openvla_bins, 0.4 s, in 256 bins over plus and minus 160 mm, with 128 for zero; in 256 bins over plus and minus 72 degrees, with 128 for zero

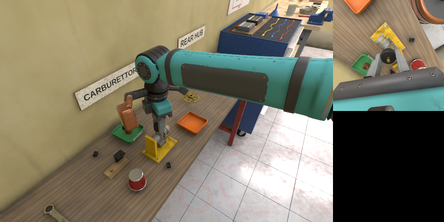R -26 49 633, 2 77 64, 45 57 -69, 35. Camera 563, -1 -77 -64

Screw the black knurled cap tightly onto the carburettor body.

128 128 128 129 164 159 0
